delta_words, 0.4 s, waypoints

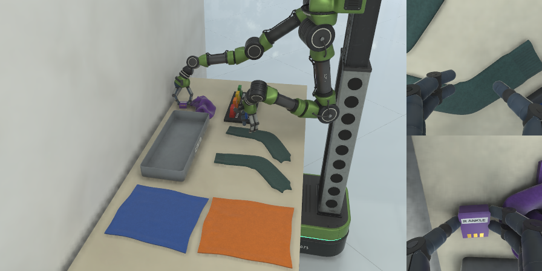R -158 1059 1949, 0 95 -31, 100 0 1, 37, tips 0 -27 145, 12 28 146, -12 27 147. L 179 998 1568, 0 100 0, -44 0 90, 53, tips 0 36 145, 12 -35 146, -12 -34 146. Base. Camera 1080, -2 55 83, 100 4 0

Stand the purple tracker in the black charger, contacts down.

R up 6 tipaway 0 close 15t500512497i500490498m500490498 L up 7 open 1t500500500i500499500m500500500 B500500500
